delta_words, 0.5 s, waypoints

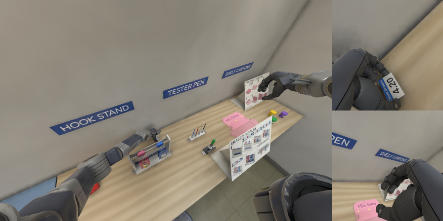R 405 277 373, 5 94 33, 15 -33 93, 27, tips 16 26 124, 23 67 126, 7 67 125, -10 40 66, -21 39 59. L -77 808 482, 34 94 -5, 5 -7 -100, 28, tips 15 -17 124, 15 -77 125, 6 -43 65, -9 -41 57, -21 -40 52. Base. Camera 830, 0 71 70, 100 0 0

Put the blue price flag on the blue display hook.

R near 1 close 1t500499500i500500500m500500500r500500500l500501499 L right 7 up 69 near 11 tipaway 4 cw 5 tipleft 7 close 28t501484498i502517498m500499504r499499504l500500503 B500500500
